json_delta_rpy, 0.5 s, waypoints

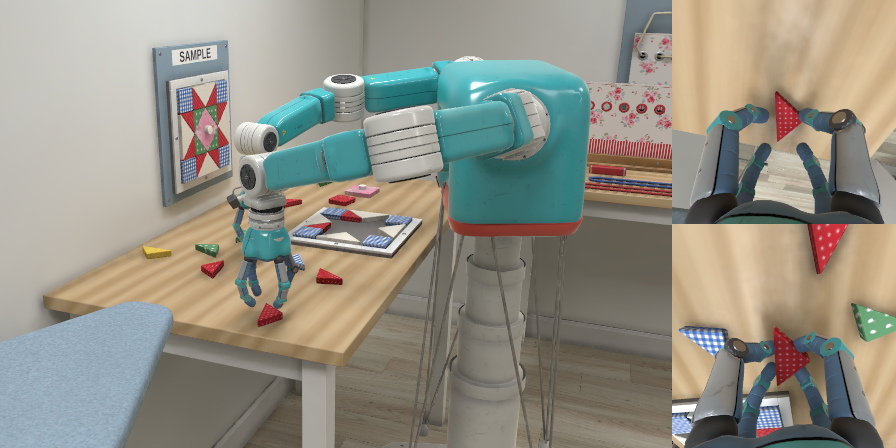R 509 56 39, 0 0 -100, 35 -94 0, 29, tips 0 -18 121, 23 0 122, 0 24 123, -18 0 121. L 446 357 44, 1 0 -100, -74 -67 -1, 48, tips 0 31 123, 30 0 123, 0 -30 123, -30 0 123. Base. Camera 265 1468 535, 6 -95 -31, -100 -6 1

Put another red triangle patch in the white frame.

{"right": {"position": {"x": -81.8, "y": -75.0, "z": 17.6}, "rotation": {"roll": -0.1, "pitch": 0.1, "yaw": -22.2}, "grip": 0.11, "thumb": {"thumb_x": 0.0, "thumb_y": 17.5, "thumb_z": -11.0}, "index": {"index_x": -33.0, "index_y": 2.0, "index_z": -21.0}, "middle": {"middle_x": 2.0, "middle_y": -34.0, "middle_z": -22.0}, "ring": {"ring_x": 24.0, "ring_y": 2.0, "ring_z": -15.0}}, "left": {"position": {"x": -0.1, "y": -0.1, "z": 0.0}, "thumb": {"thumb_x": 0.0, "thumb_y": 0.1, "thumb_z": 0.0}, "index": {"index_x": -0.2, "index_y": 0.0, "index_z": 0.1}, "middle": {"middle_x": 0.0, "middle_y": -0.7, "middle_z": 0.2}, "ring": {"ring_x": -0.3, "ring_y": 0.0, "ring_z": 0.1}}}
